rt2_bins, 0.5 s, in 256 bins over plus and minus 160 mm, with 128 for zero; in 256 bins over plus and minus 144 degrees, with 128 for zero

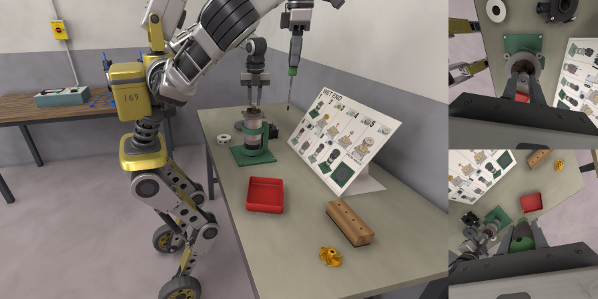R 374 -314 449, -1 0 -100, -50 -87 1, 32. L 386 -50 246, 0 0 -100, 94 -35 0, 23. Base. Camera -27 -910 565, 27 83 -49, 95 -32 -2

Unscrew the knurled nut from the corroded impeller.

0 128 128 128 128 128 128 202 128 128 128 128 128 117 176 128 128 128
